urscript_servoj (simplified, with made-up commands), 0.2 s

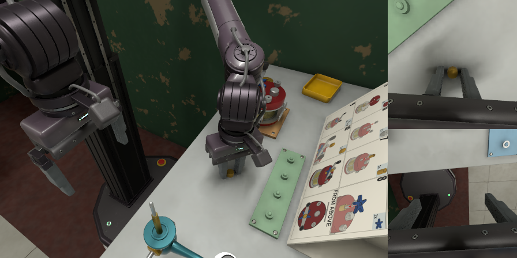R joints -49 -8 9 133 -14 -83 2, 209 -244 177, 0 0 -100, 0 -100 0, 110. L joints 14 -1 -48 59 -25 -68 31, 373 -41 15, 0 0 -100, -64 -77 0, 28. Torso joints 915. Base. Camera 485 -369 489, -39 60 -70, 86 51 -3
right: servoj([-0.8567, -0.1446, 0.1594, 2.3256, -0.2453, -1.4548, 0.0300])
right: rq_move(0)
left: servoj([0.2486, -0.0260, -0.8343, 1.0302, -0.4406, -1.1821, 0.5361])
left: rq_move(189)
set_torso([0.915])
set_base([0.000, 0.000, 0.0000])

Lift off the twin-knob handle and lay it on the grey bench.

left: servoj([0.2510, -0.0142, -0.8315, 1.0660, -0.4987, -1.2051, 0.4944])
set_base([0.000, 0.000, 0.0001])
